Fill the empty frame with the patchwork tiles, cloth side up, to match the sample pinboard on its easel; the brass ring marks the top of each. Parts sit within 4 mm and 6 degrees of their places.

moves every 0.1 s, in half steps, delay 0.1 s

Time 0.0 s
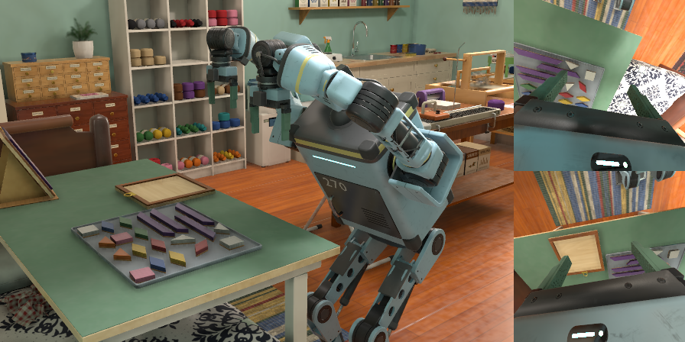C517 R467584721500600499563500423110e510554780 L503589622500600500563500422110e563563581

hold
R500494500e490502506 L500494500e488510497
R502480500e477500511 L502480500e474520495
R500464500e471490511 L502464502e474508499
R500452502e474480507 L500452502e488480505
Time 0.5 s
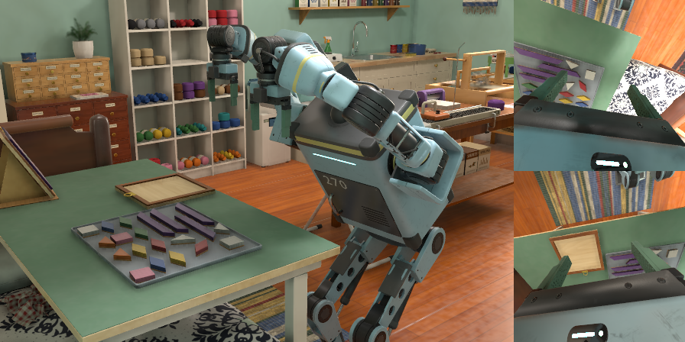C517 R468581721500600499563500423110e508555781 L504586622500600500563500422110e560565581

R502452500e480472505 L500450500e500460510
R500458500e484470503 L500458500e504458506
R498470498e484474505 L498472498e504466500
Re486490503
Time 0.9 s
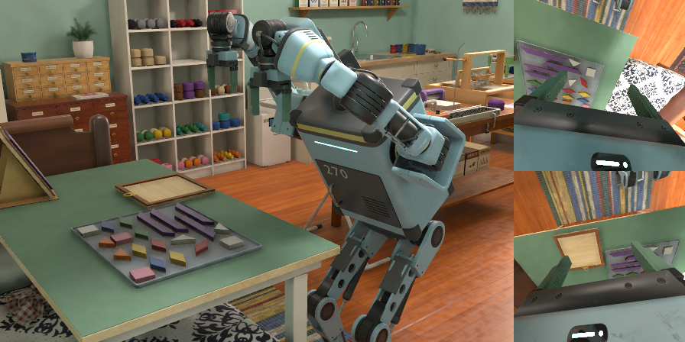C517 R468571721500600499563500423110e503549782 L504576622500600500563500422110e559558582

R498500498
hold
hold
hold
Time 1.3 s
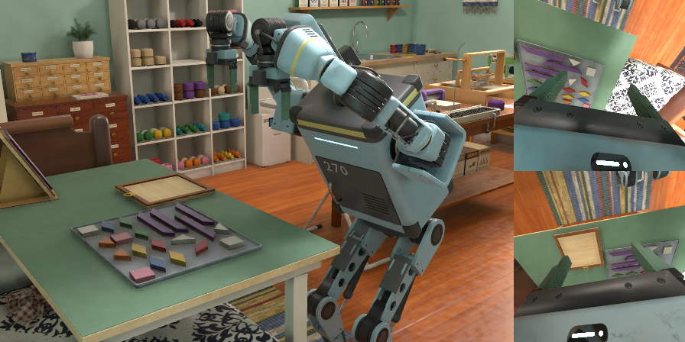C517 R467571721500600499563500423110e501548782 L503576622500600500563500422110e559556582

hold
L500500496
L500502490502500500500
L501504480504498502500
L501506470504496502500
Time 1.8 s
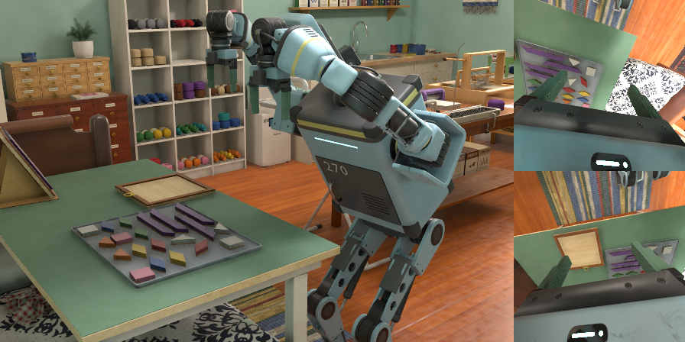C517 R467571721500600499563499423110e501548782 L503576621500600501563501422110e559557581

L504508458506496502500
L506512448508496502500
L509518440510494502500
L511522432510492504500
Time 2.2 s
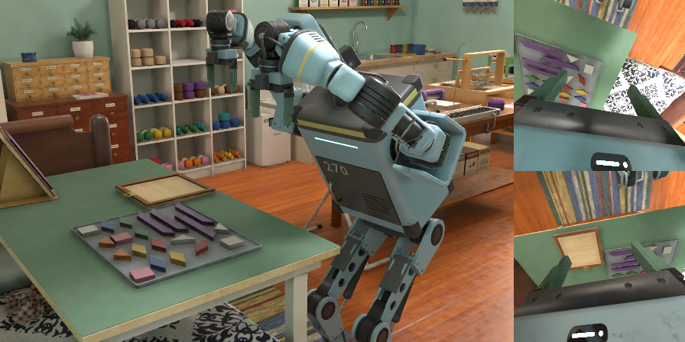C517 R467571721500600499563499423110e501548782 L504578613498600505565505424110e563560574

L513526423510492504500
L520530415510490504500
L526536411510488504500e553552442
L532544407510488504500e555558444
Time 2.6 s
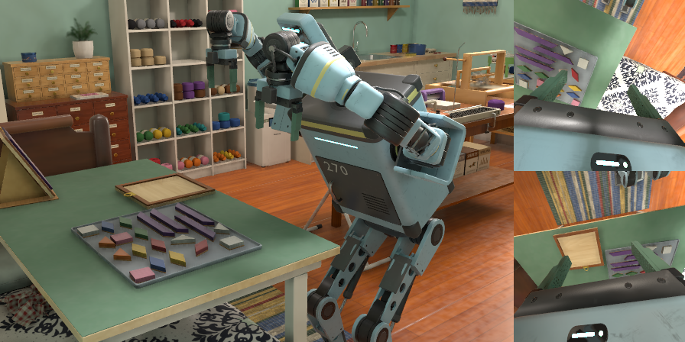C517 R467571721500600499563499423110e501548783 L507583596494599513570513429110e572568563

L538550404508486504500
L547554400508484504500
L554556402506484504500
L562560405504482502500
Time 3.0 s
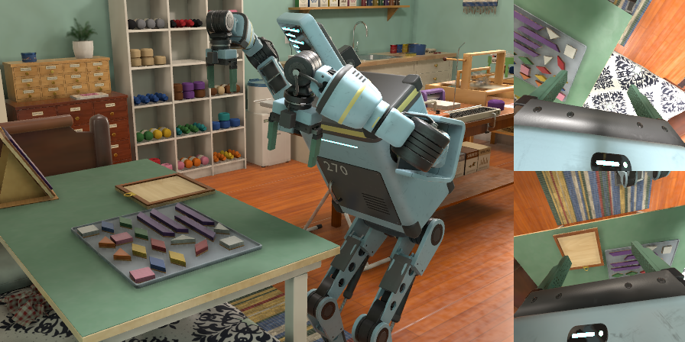C517 R467571721500600499563499423110e501548783 L516594576489598518576520438110e586580552

L570564409504482500500
L578564413502482500500
L586564420500482498500e599548488
L591562426498482498500e600542496
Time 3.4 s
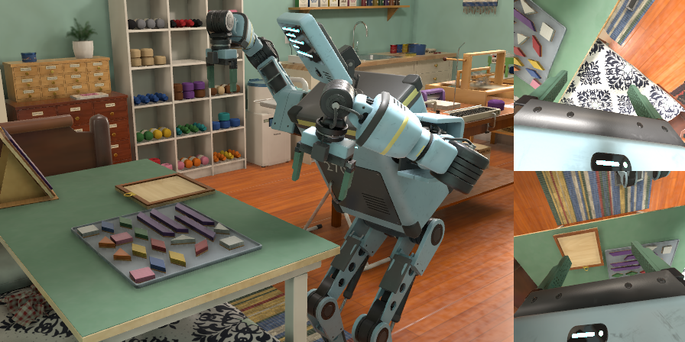C517 R467571721500600499563499423110e501548783 L531607556485597519583523449110e607591545

L595558432496480496500e600536504
L597554440494482494500e596526510
L598550450494484492500e591518516
L598544456492484492500e589514522
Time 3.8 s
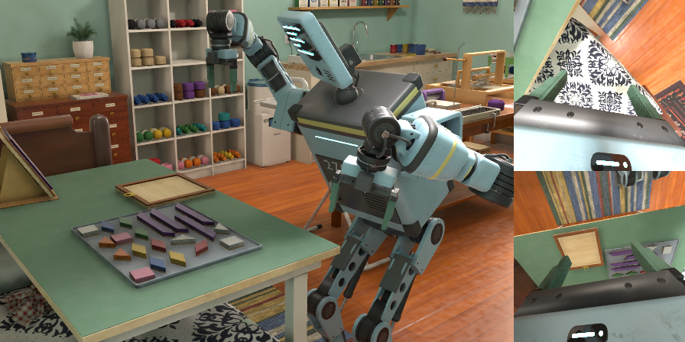C517 R467571721500600499563499423110e501547783 L551620541485598515590520461110e628599546

L594536464492486492500
L589532470492488490500
L585526476492488490500
L579522482492490490500
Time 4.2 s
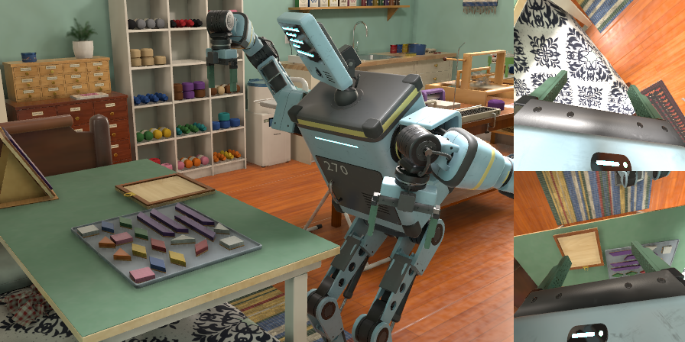C517 R468570721500600499563499423110e501547783 L572629533490599508595512470110e646600551

L571516485492492492500
L561512489494492492500
L550508494496494492500
L540506496496496494500
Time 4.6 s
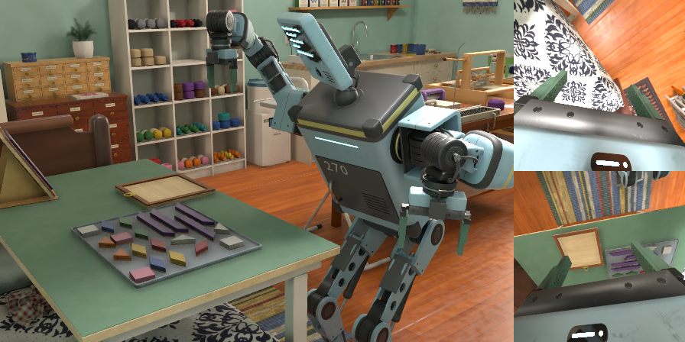C517 R468571721500600499563499423110e501547783 L587632530496600503597505476110e658598558

L532504495496496496500
L520502497498498496500
L510502498
L502500500
